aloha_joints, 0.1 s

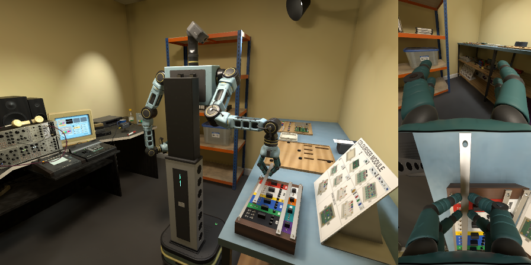R joints -47 -11 96 96 48 -91 -5, -193 -511 950, 0 0 -100, -4 -100 0, 7, tips 19 -11 130, 19 12 130, -19 12 131, -19 -12 130. L joints -9 34 -79 38 48 96 89, 204 261 848, 83 -54 10, -55 -84 4, 112, tips 19 66 131, 19 -66 131, -19 -66 131, -19 66 131. Torso joints 881. Base. Camera -1107 -604 1401, 86 43 -28, 44 -90 -2
[-0.155, 0.598, -1.382, 0.656, 0.830, 1.675, 1.546, 1.00, 0.019, 0.066, 0.131, 0.019, -0.066, 0.131, -0.019, -0.066, 0.131, -0.019, 0.066, 0.131, -0.816, -0.188, 1.676, 1.675, 0.831, -1.590, -0.088, 0.06, 0.019, -0.011, 0.130, 0.019, 0.012, 0.130, -0.019, 0.012, 0.131, -0.019, -0.012, 0.130, 0.881, 0.000, 0.000, 0.000]

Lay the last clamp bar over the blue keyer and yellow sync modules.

[-0.155, 0.598, -1.382, 0.656, 0.830, 1.675, 1.546, 1.00, 0.019, 0.066, 0.131, 0.019, -0.066, 0.131, -0.019, -0.066, 0.131, -0.019, 0.066, 0.131, -0.873, -0.232, 1.730, 1.548, 0.887, -1.526, -0.239, 0.00, 0.019, 0.011, 0.118, 0.019, -0.024, 0.105, -0.019, -0.024, 0.106, -0.019, 0.022, 0.107, 0.882, 0.000, 0.000, 0.000]
